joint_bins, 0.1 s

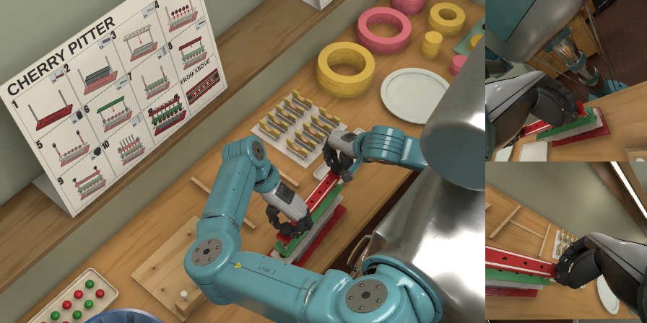R joints -6 19 -29 128 -17 -90 53, 337 -189 182, 0 1 -100, 93 -36 0, 22, tips 16 27 124, 24 65 125, 6 65 125. L joints 59 10 -84 73 97 -87 -102, 325 14 182, 0 0 -100, 95 32 0, 23, tips 15 -27 124, 24 -65 125, 7 -64 125. Torso joints 548. Base. Camera -44 588 1383, 38 -44 -82, -76 -65 0

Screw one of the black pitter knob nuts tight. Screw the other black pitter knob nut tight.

128 129 128 128 130 130 126 62 128 127 128 128 129 128 128 129 128 127 129 129 129 128 130 131 65 128 129 128 128 127 128 128 127 128 128 128 128 128
